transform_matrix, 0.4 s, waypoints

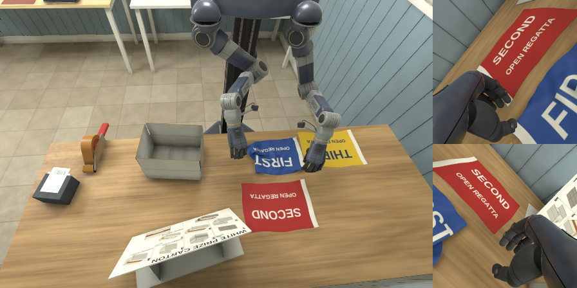R 491 -73 933, 0 0 -100, 97 26 0, 31, tips 15 24 124, 21 70 125, 4 70 126, -12 70 122, -28 73 110. L 541 248 870, 0 0 -100, -94 34 0, 27, tips 15 -26 124, 21 -68 126, 4 -68 125, -12 -68 122, -28 -70 109. Base. Camera 973 -227 1745, -54 6 -84, 5 100 3
right matrix: -0.262 0.965 0.000 0.491 0.965 0.262 0.002 -0.073 0.002 0.001 -1.000 0.933; gripper: 0.031; thumb: 0.015 0.024 0.124; index: 0.021 0.070 0.125; middle: 0.004 0.070 0.126; ring: -0.012 0.070 0.122; little: -0.028 0.073 0.110
left matrix: -0.338 -0.941 -0.003 0.541 -0.941 0.338 0.003 0.248 -0.001 0.004 -1.000 0.870; gripper: 0.027; thumb: 0.015 -0.026 0.124; index: 0.021 -0.068 0.126; middle: 0.004 -0.068 0.125; ring: -0.012 -0.068 0.122; little: -0.028 -0.070 0.109
base: 0.000 0.000 0.000

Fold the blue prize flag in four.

right index: 0.021 0.071 0.125; little: -0.027 0.073 0.110
left matrix: -0.719 -0.695 -0.011 0.541 -0.695 0.719 0.001 0.230 0.007 0.009 -1.000 0.896; index: 0.021 -0.068 0.125
